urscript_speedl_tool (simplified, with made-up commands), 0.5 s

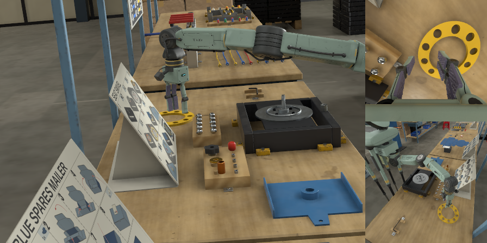R -62 554 1985, 0 100 0, -64 0 77, 54. Base. Camera 614, -3 29 96, 100 9 0

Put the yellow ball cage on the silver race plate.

speedl(in_tool([-0.012, -0.007, 0.025, 0.00, 0.00, 0.00]), a=5)
rq_move(140)
set_base([0.000, 0.000, 0.000])
